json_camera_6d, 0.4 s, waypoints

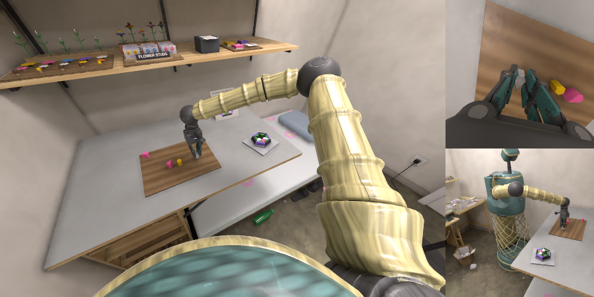R -147 17 816, -1 71 70, -88 33 -34, 18. Base. Head -10 44. Camera 653, 0 -72 -70
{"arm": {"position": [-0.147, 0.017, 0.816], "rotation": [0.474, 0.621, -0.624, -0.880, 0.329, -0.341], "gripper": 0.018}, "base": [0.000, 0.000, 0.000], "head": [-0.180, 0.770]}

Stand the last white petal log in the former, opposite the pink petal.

{"arm": {"position": [-0.146, -0.004, 0.796], "rotation": [0.474, 0.620, -0.625, -0.881, 0.329, -0.341], "gripper": 0.013}, "base": [0.000, 0.000, 0.000], "head": [-0.180, 0.770]}
